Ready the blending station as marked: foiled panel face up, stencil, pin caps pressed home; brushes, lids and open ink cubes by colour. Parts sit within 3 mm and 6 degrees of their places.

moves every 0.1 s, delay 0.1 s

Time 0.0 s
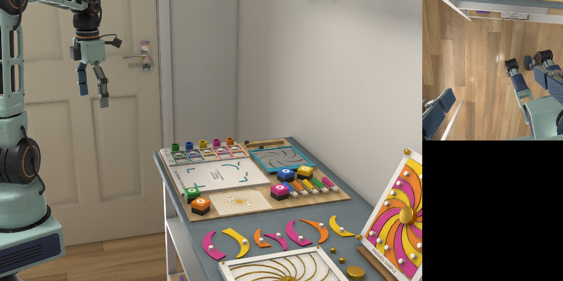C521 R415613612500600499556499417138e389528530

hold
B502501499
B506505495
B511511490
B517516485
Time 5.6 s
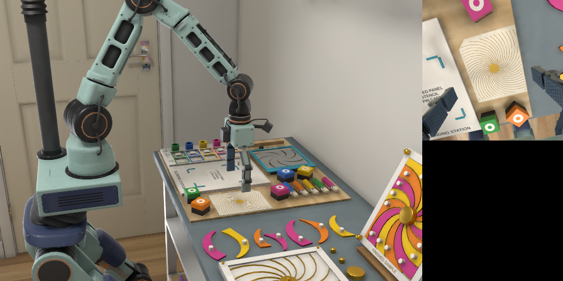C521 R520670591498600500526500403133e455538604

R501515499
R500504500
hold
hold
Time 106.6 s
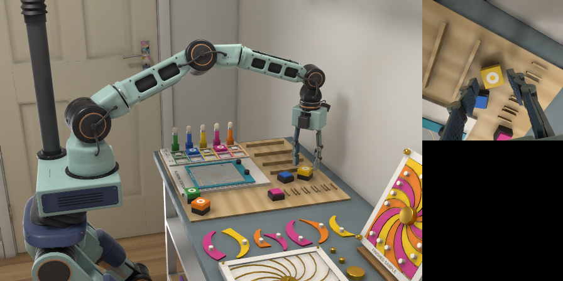C521 R576671631499600500584501445056e491582619

R500505500
R500503500
hold
hold
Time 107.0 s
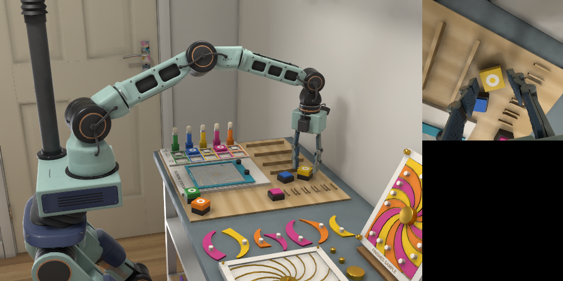C521 R576674631499600500584500445056e492583619

R500500500500500500481
hold
hold
hold
hold
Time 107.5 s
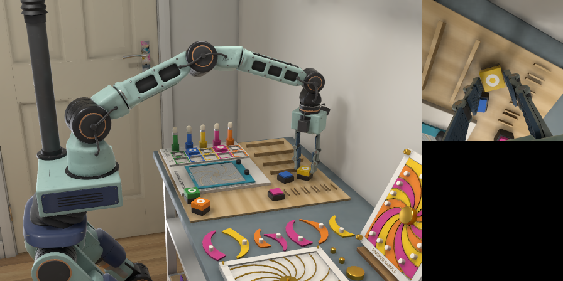C521 R576674631499600500584500445039e492583619

hold
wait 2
R499488500
R495478503500502500500
R478477513500506500500
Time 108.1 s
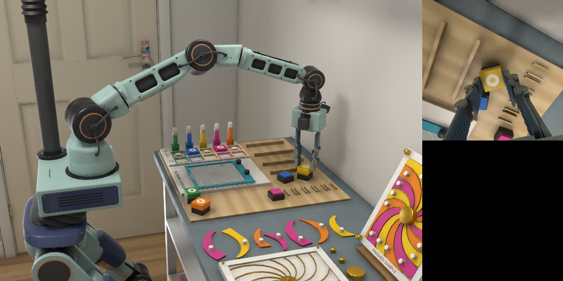C521 R575669632500600500583500444039e490580619

R460484523500510500500
R449490530499513500500
R446497530499514501500
R445501531500514501500e459473521
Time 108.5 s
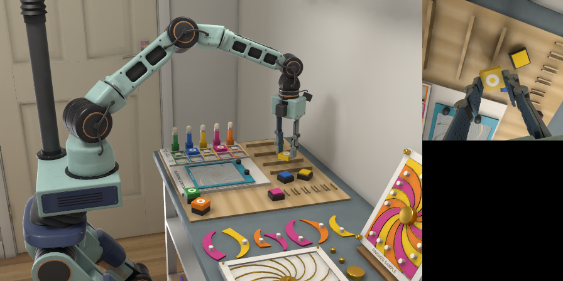C521 R556664644500600500571500430039e474564628

R445500531500514501500
R445500531500514501500
R446500531500514501500
R444500532500514501500
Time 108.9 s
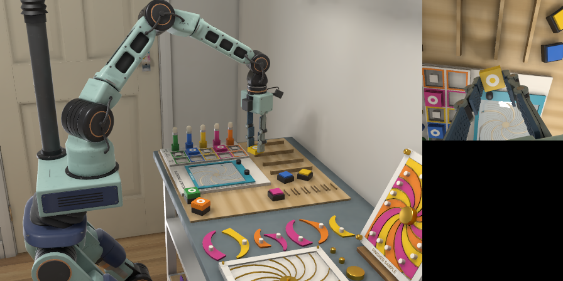C521 R535664656500600500557500418039e460556634

R444500532500514501500
R446500531500514501500e463490510
R447501530500514501500
R452504527500512501500
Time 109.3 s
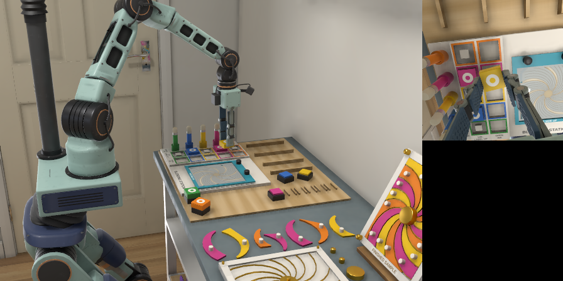C521 R511664670500600500538500408039e443550638

R461509522500510501500
R477516514500506501500
R490521506
R498514501
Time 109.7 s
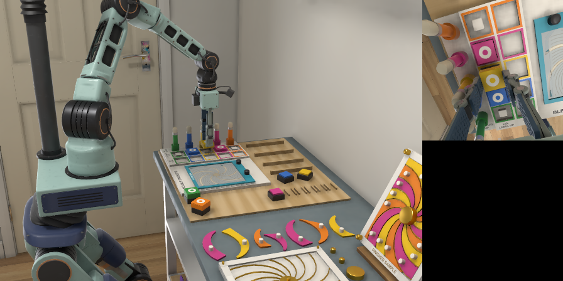C521 R496671678499600499527499404039e434550642

R500504500
R500500500
R500500500
hold
R500502500500501499500
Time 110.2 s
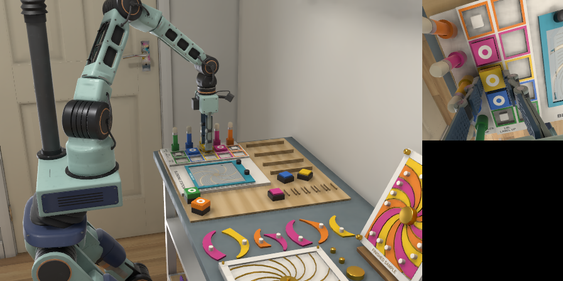C521 R496672678499600499527500404039e435550643

R500505500
R500507500
R500507500
hold
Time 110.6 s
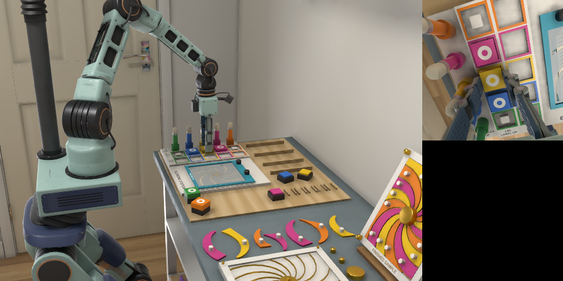C521 R496674678500600499526499403039e435551643

hold
hold
R500500500500500500510
R500500500500500500504
hold
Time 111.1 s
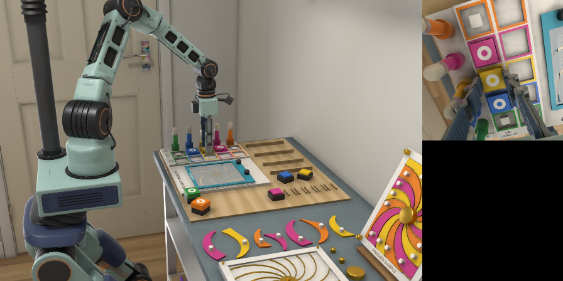C521 R496675678500600499526499403041e435551644

hold
hold
hold
hold
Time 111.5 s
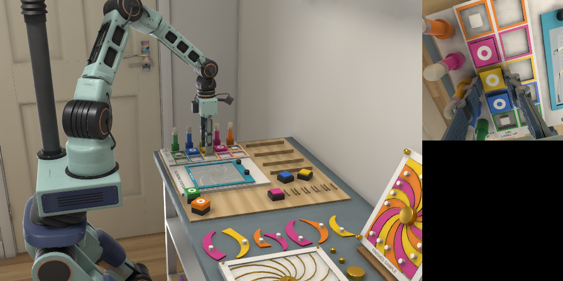C521 R496675678500600499526499403044e435551644

hold
hold
R500487499
R500474494500499500500
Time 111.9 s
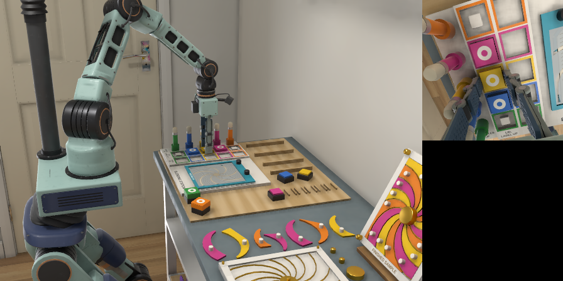C521 R496674678500600499526499403044e434550643

R499473472500495500500
R499480449500490500512e495475467
R499488436500487501500
R498494433499487501500
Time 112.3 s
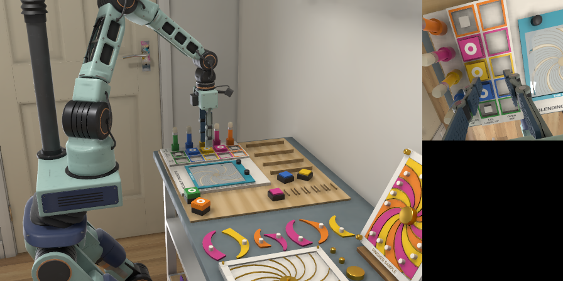C521 R496664663500600500536500407051e432540629

R498497431499487500500
R498497431499487500500
R498497433499487500500
R498497432499486500500
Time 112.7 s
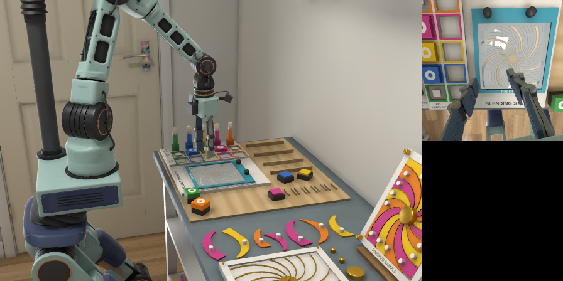C521 R494662637500600500551500414056e432534615

R498496430499486500500
R498496431499487501500
R499497432499487501500
R499498433498487500500
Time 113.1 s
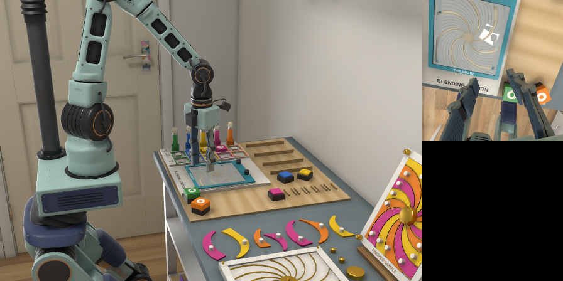C521 R493661603499600501570501429056e430529595

R499501439498489500500
R499506448499490500500e509501500
R500516467499494500500
R501523486498498500500
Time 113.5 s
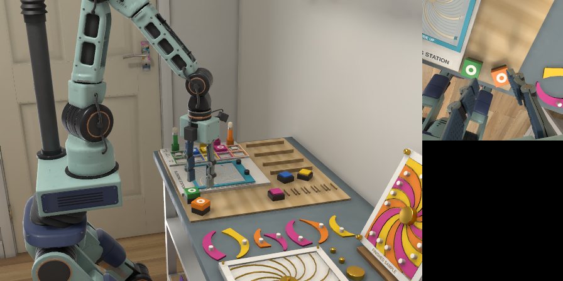C521 R491662579499600502581502441056e434529593

R502517495
hold
R500500500
hold
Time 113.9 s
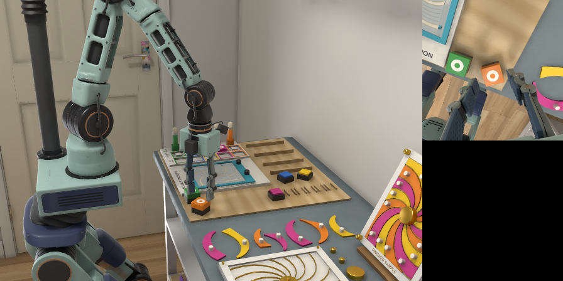C521 R491668577499600500581501442056e439530596

R501501500
R501506500500499500500
R500511500
R500511500500499500500
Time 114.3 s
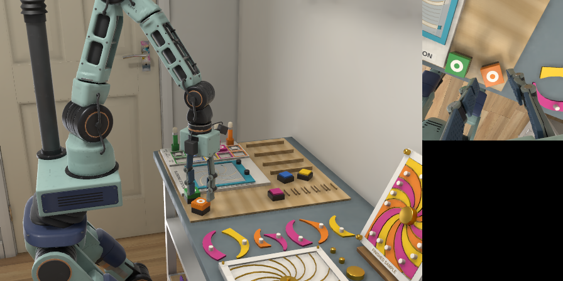C521 R492669577499600500582501442056e441531597

R500509500
R500506500
hold
hold
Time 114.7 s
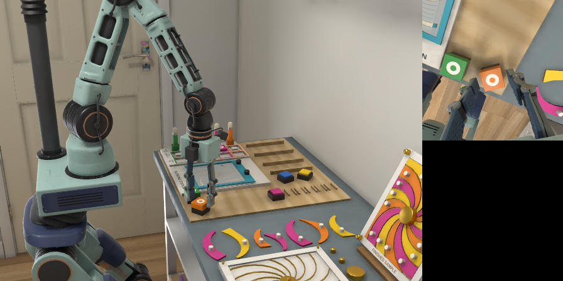C521 R492673577499600500582501443056e444532598

R500500500500500500481
hold
hold
hold
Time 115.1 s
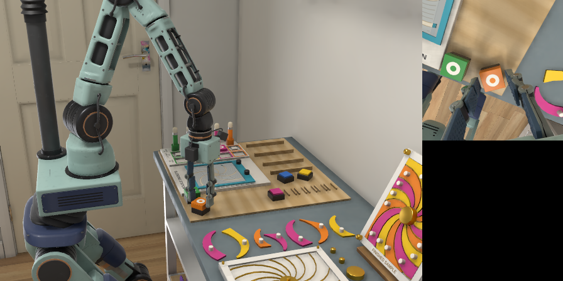C521 R492673577499600500582501443039e444532598

hold
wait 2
R500488501
R501476506500501500500
R507478527500505500500
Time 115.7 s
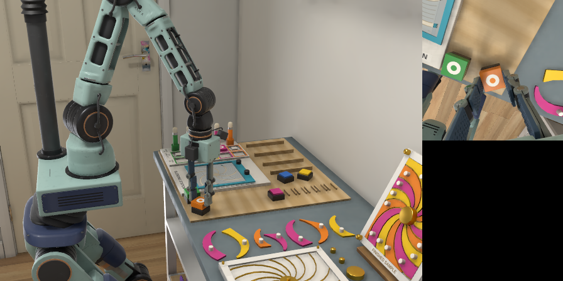C521 R492669577499600500582501443039e439530596

R514485549500509500500
R516493560500511501500
R516498563500511500500e504508531
R516500563501511500500e505510534
